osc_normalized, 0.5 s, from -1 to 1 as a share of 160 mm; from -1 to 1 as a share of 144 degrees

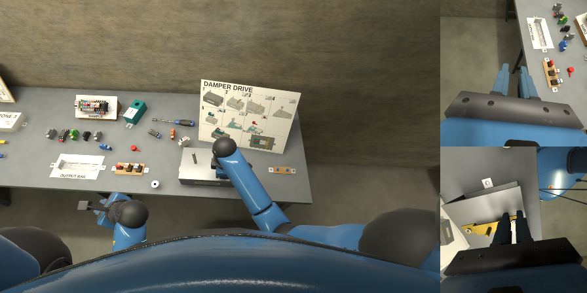R 399 -30 97, 0 0 -100, -99 15 0, 14. L 259 376 205, 26 72 -64, 94 -34 0, 22. Base. Camera 95 -3 881, 49 -2 -87, -4 -100 0

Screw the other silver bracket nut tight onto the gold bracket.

[0.000, -0.003, 0.000, 0.000, 0.002, 0.010, 1.00, 0.000, 0.000, 0.000, 0.000, 0.000, 0.000, 0.54, 0.000, 0.000, 0.000]
